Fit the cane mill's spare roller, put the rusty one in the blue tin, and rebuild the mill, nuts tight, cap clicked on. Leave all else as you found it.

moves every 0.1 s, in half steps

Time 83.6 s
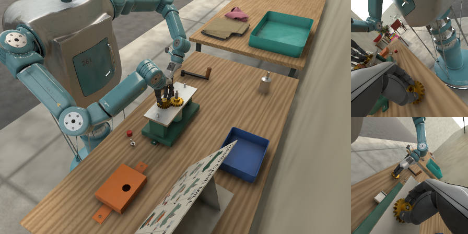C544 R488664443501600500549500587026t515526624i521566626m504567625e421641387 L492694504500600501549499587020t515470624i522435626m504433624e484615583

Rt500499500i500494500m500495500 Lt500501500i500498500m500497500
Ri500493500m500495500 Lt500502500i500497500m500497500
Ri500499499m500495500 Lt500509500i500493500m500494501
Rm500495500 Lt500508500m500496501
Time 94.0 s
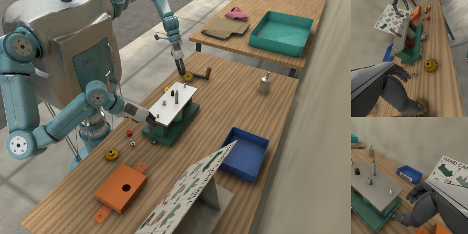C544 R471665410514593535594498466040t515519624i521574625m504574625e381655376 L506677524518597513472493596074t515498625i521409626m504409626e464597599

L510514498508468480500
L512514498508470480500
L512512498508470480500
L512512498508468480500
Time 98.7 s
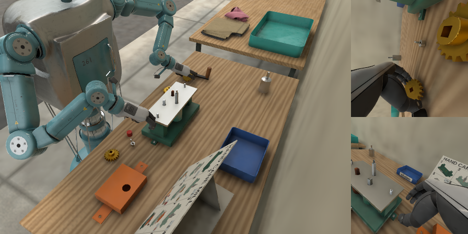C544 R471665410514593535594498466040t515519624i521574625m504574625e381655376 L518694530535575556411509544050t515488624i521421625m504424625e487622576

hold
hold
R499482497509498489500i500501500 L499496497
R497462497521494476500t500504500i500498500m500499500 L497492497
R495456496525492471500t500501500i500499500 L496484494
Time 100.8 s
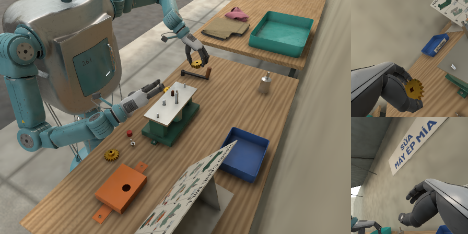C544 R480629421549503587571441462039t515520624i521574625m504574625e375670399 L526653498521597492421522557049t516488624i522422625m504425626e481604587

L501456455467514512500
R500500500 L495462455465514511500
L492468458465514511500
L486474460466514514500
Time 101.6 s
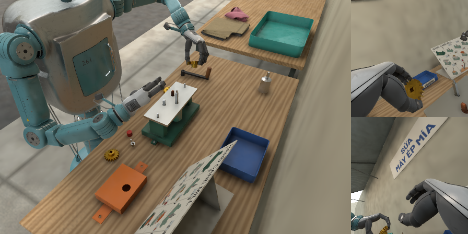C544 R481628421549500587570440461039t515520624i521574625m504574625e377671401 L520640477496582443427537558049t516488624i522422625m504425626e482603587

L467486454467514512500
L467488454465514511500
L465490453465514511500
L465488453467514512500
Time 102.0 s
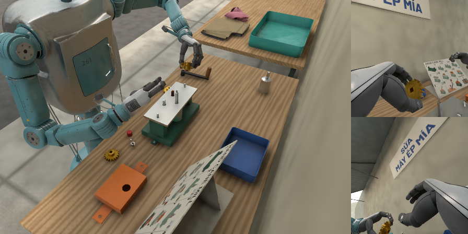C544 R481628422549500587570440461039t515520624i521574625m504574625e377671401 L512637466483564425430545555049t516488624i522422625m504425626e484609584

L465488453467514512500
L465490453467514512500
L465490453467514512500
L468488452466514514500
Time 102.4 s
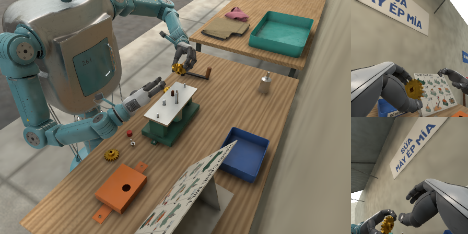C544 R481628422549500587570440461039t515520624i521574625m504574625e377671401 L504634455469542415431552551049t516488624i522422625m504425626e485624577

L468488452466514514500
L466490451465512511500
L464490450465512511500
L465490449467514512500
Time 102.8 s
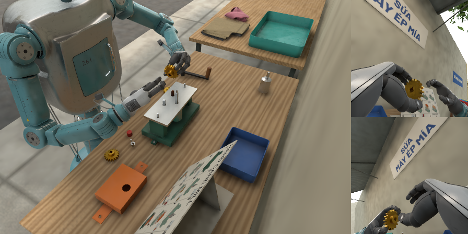C544 R481628422549500587570440461039t515520624i521574625m504574625e377671401 L497631446458519411431557544049t515488624i522422625m504425626e484640566

L468490452469514511500
L479494472482508508500
Lt503475496i498516497m500509498
hold
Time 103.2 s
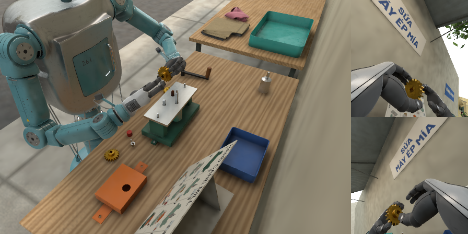C544 R481628421549500587570440461039t515520624i521574625m504574625e377671401 L491628438451500413430560539049t516488624i521422625m504425626e483647558

L500500500500500500500
L501500498
hold
R501500503
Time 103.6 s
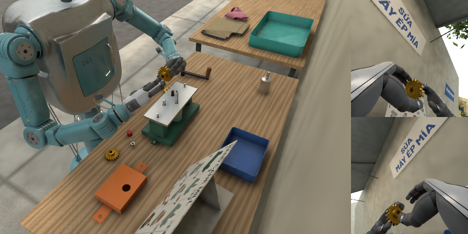C544 R481628421549500587570440461039t515520624i521574625m504574625e377671401 L492629438451500413430560539049t516488624i520422625m503425626e483647557

R506500516
R514502530
R518502536
R518502534
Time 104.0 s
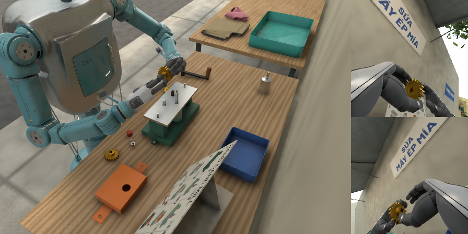C544 R484628427549500587570440461039t515520624i521574625m504574625e379671403 L492629438451500413430560539049t517488624i520422625m503425626e483647557

R515500526 Lt500475496m501508498
R511500520
R508500516
R507500514
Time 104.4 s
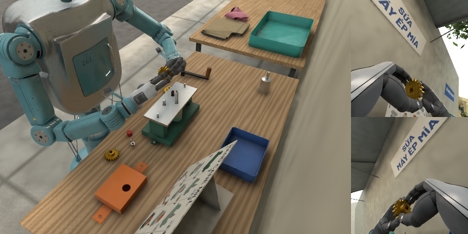C544 R486628432549500587570440461039t515520624i521574625m504574625e381671405 L492629438451500413430560539049t515488624i520422625m504425626e483647557

hold
hold
hold
Rt500504500i500496500m500496500
hold
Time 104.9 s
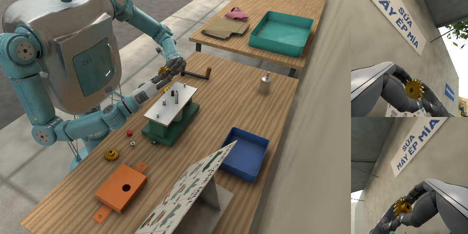C544 R487628432549500587570440461037t515521624i521573625m504573625e382671406 L492629438451500413430560539049t515488624i520422625m504425626e483647557

Ri500496500m500496500
Rt500503500i500496500m500496500
Ri500496500m500496500
Rt500503500i500496500m500496500
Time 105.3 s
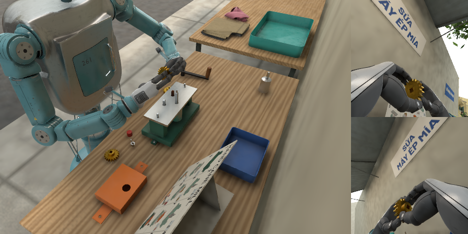C544 R487628432549500587570440461028t516525624i521567625m504568625e382671406 L492629438451500413430560539049t515488624i520422625m504425626e483647557

Rt499503500i500496500m500496500
Rt499503500i500496500m500495500
R499500502t500503500i500496500m500501500
Rt500503500i500495500
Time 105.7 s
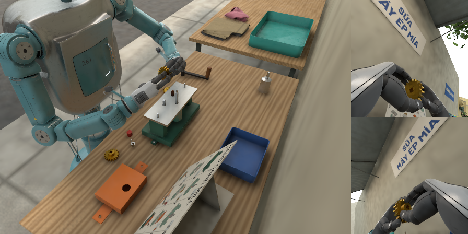C544 R487628432549500587569440461022t515528624i521564625m504565626e382671406 L491629438451500413430560539049t515489624i520423625m504425626e483647557

Ri500498499m500498499
Rt501510497i499493497m501494498
Rt501511497i499492497m501493499
Rt501513496i499491497m500494498
R500500500t501513496i499490497m500494498
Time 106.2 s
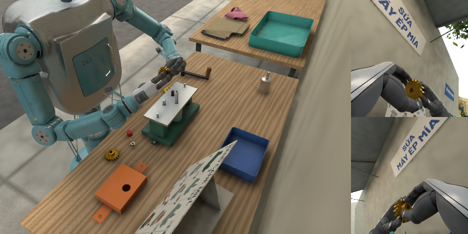C544 R487628433549500587570440461018t515530624i521562625m504565625e382671406 L491629438451500413430560539049t515489624i520423625m504425626e483647558

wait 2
Ri500491497 Lt501487499i500508499m501504499
Lt500499500i500500501m500501500
Lt500501500i500499500m500499500
Lt500501500i500498500m500498500
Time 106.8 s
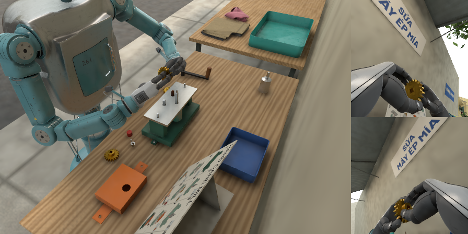C544 R487628433549500587570440461018t515530624i522561625m504565625e382671406 L492629438451500413430560539052t515491624i521422626m504425626e483647557

Lt500501500i500498500m500497500
Lt501501500i500497500m500497500
Lt501506500i500492500m500487500
Lt501506500i500492500m500489500
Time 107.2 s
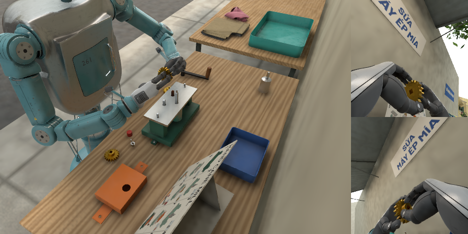C544 R487628433549500587570440461018t515530624i522561625m504565625e382671406 L492628438451500413430560539058t514494624i521419626m504421626e483647557

hold
Lt500499500m501499499
Lt500497500
hold
Lt500498500
hold
L505500509
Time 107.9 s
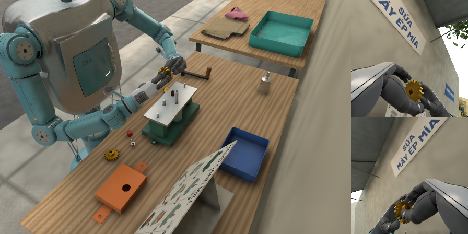C544 R487628433549500587570440461017t515530624i522561624m504565625e382671406 L492628438451500413430560539068t515495624i521412626m504412625e483647557

L513500525
L521500537
L522500542
L522502542504500495500
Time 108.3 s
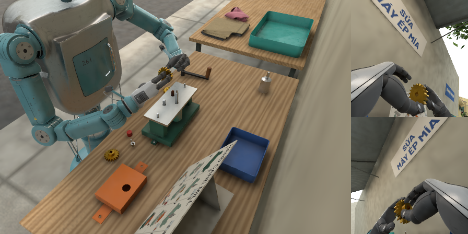C544 R487628433549500587570440461017t515530624i522561624m504565625e382671406 L495628445451500413430560539068t515495624i521412626m504412625e483643563

L524504542515502491500
R496500498495498502500 L525506545523502486500
R488502497486494503500 L526508546530502480500
R484504502478492502500 L525508545533504479500
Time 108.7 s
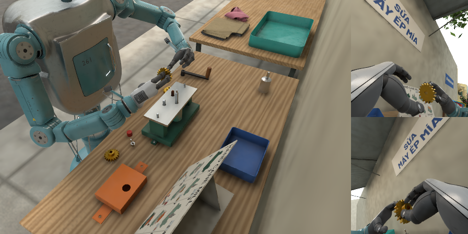C544 R486629432548503588571440463017t515530624i522561624m504565625e381670402 L500630453451515414435560547068t515495624i521412626m504412625e486629573

R486506514471490503500 L524508547533504479500
R487508521468488504500 L526508548533504479500
R488508523465486505500t503514496i499493498m500494498 L526508546533504479500
R488508523465486505500 L526510546533502479500
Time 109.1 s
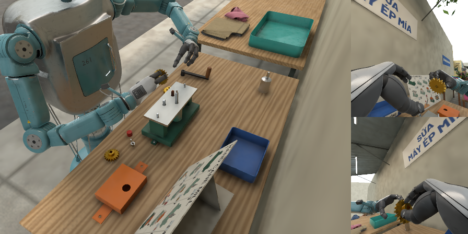C544 R483632436539527588575435486017t515530624i521561625m504565625e382666392 L506634465454546424448555565068t515495624i521412626m504412625e487613580

R487506525465486505500 L525510545533502479500
R489506526465488505500t502515496m501494498 L525508545533504477500
R489508526466488503500t501514496 L525510545533504477500
R490508524466488503500 L525512545533502479500
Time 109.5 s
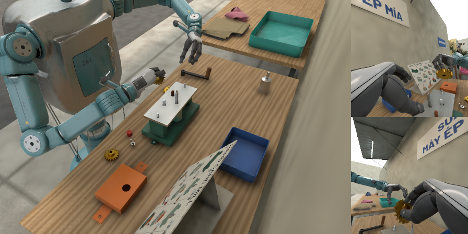C544 R480634441531548582577437507017t516530624i521561625m504564625e386660383 L511636474461567437456547577068t515495624i521412626m504412625e485604583

R489508526465486505500 L523512544533502479500
R489508526465486505500 L523510544533504479500
R489508526467488506500 L525510543533504479500
R490510524468488504500 L524512542533502477500
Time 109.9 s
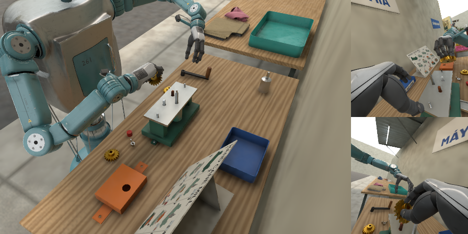C544 R477637447520571568578446533017t516530624i521561625m504564625e394654379 L518640485474587459465531588068t515495624i521412626m504412625e483600585

R491510527466486503500 L523514544533502477500
R493512527465486505500 L523512544533502479500
R492512529465488505500t500514496 L524512542533504479500
R491524537466488503500 L522514542533504479500
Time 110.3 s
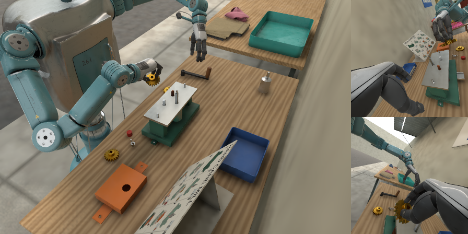C544 R475641452511586549575460553017t516530624i521561625m504564625e404648378 L523643496488598482471514595068t515495624i521412626m504412625e483598586

R488540556466488503500 L522514542533502477500
R487554568465488505500 L517510533527502483500
R490562572465486505500 L508504516
R492564570465486505500
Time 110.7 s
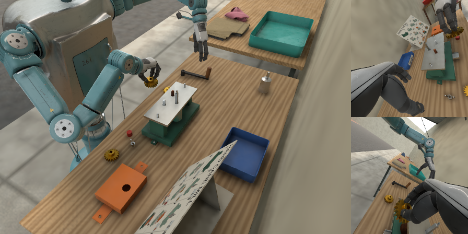C544 R473651463505596529571476566017t515530624i521561625m504564625e415646385 L527645503500600499473500596068t515495624i521412626m504412625e483598586

R493566569466488503500
R494568560471490503500
R495574548475490503500t501515495m500493497
R497578533482492501500
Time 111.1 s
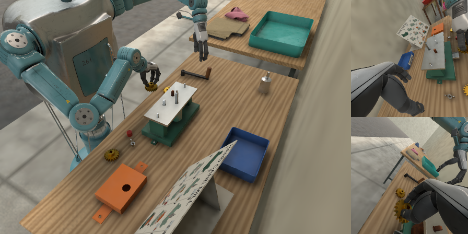C544 R471669477500600503564497576017t515530624i521561625m504564625e423646397 L527645503500600500473500596068t515495624i521412626m504412625e483598586

R499582519t501513496
R499578508t501515495i499492497m501493497 L500500500501500498500
R499572502
R500558500t500513496i500493498 L500500500500500500500
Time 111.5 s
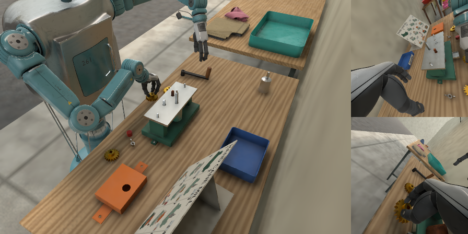C544 R471686479500600500563500577017t515530624i521561625m504564625e419652400 L527645503500600500473500596068t515495624i521412626m504412625e483598586

R500542500
R500528500
R498520499
R500514500
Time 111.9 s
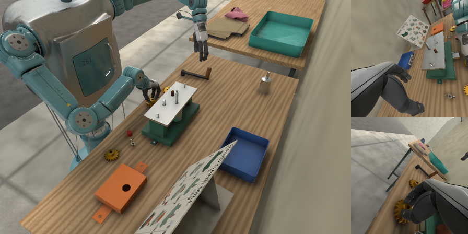C544 R471693479500600500563500577017t515530624i522561625m504564625e417654400 L527645503500600500473500596068t515495624i521412626m504412625e483598586

R500506500
hold
hold
R500500500t500507498i499497499m500497499
Rt501500500i500499500m500499500
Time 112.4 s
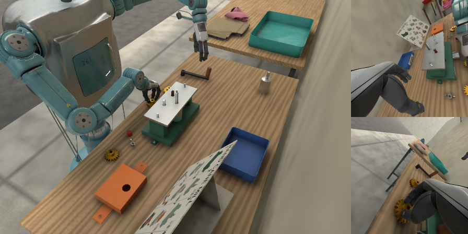C544 R471694479501600500563499577017t515530624i522560625m504564625e416655400 L527645503500600500473500596068t515495624i521412626m504412625e483598586

Rt500499500i500501500m500501500
R500498500t500499500i500502500m500502500
Rt500499500i500503500m500503500
R500490500t500498500i500503500m500503500
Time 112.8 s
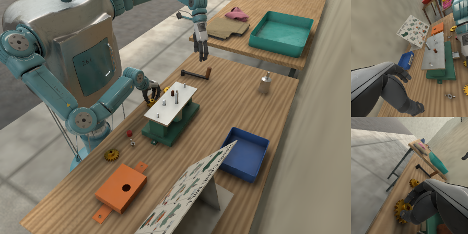C544 R471694479500600500563500577023t515527624i522563625m504567625e417655400 L527645503500600500473500596068t515495624i521412626m504412625e483598586

R500458500t500492500i500511500m500508500
R500424500
R500402500
R500394500499500502500i500503500
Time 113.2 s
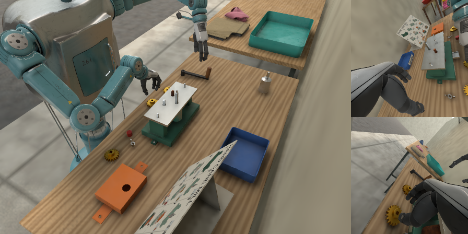C544 R471679479501600500563499577038t515520624i522573625m503574625e421650400 L527645503500600500473500596068t515495624i521412626m504412625e483598586

R499394491
R498400478500502500500m501500500
R496422464504514502500
R496448453506526502500
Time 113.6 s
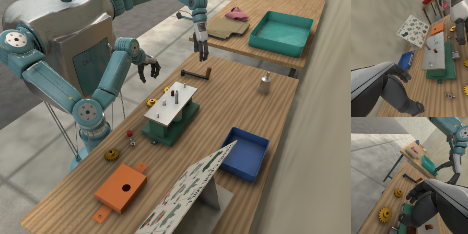C544 R470659475500600501567499575039t515520624i522574625m504574625e427642397 L527645503500600500473500596068t515495624i521412626m504412625e483598586

R496468442507532503500
R495480435507536503500
R493488430507536503500
R492490425508536501500
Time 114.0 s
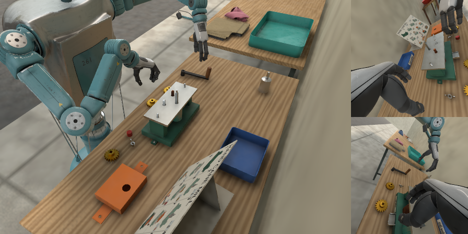C544 R469653461499600507584496555040t515520624i522574625m504574625e421643389 L527645503500600500473500596068t515495624i521412626m504412625e483598586

R493492423508536501500
R493494423509536504500
R493492423509538504500
R491492423507538503500
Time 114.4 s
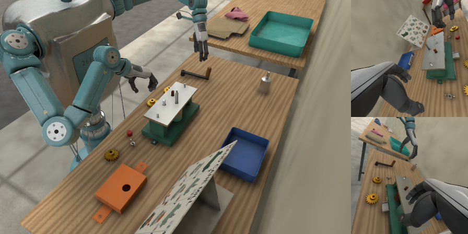C544 R467651443501599515597495526040t515519624i522574625m504574625e410645380 L527645503500600500473500596068t515495624i521412626m504412625e483598586

R493492423508536501500
R492492425508536501500
R491494427507536503500
R494494432507532503500
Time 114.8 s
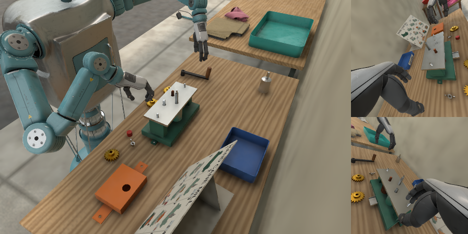C544 R466650428504598520600495502040t515519624i522574625m504574625e399645373 L527645503500600500473500596068t515495624i521412626m504412625e483598586

R495496459504518502500
R499498487500506500500
hold
hold
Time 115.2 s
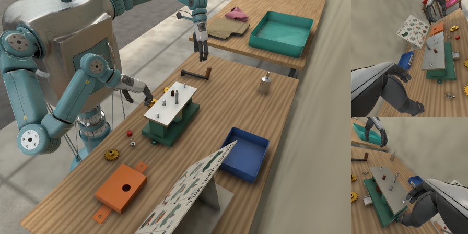C544 R465649423506597522600496493040t515519624i522574625m504574625e396645371 L527645503500600500473500596068t515495624i521412626m504412625e483598586

hold
L499498497
R500500500 L494498493495502502500
L488494486490504504500
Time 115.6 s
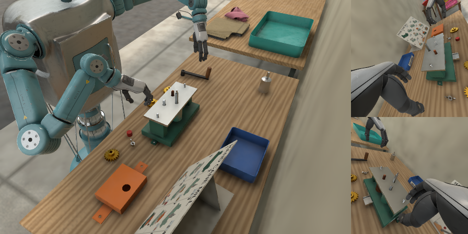C544 R465649423506598521600496493040t515519624i522574625m504574625e396645371 L527645502499600497474502597068t515495624i521412626m504412625e483598586

L482490482484508506500
L477486473480510507500
L475478466474510506500
L476468458467508506500
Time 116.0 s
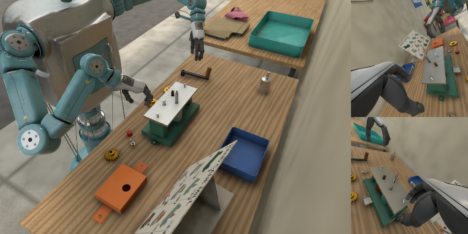C544 R465649423506598521600496493040t515519624i522574625m504574625e396645371 L522641495494598481480518596068t515495624i521412626m504412625e482598587

L478456450461508505500
L484442446455504503500
L493430445450500501500
L501424451447494502500
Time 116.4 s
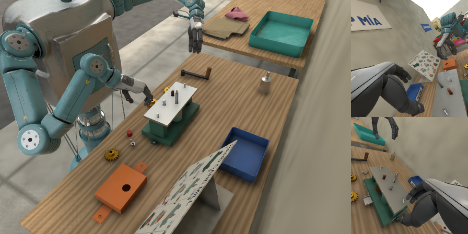C544 R465649423506598521600496493040t515519624i522574625m504574625e396645371 L519627482492586449481549585068t515495624i521412626m504412625e482599587

L511420457447486502500
L525420467449478503500
L539428479455470505500
L549440492462464508500
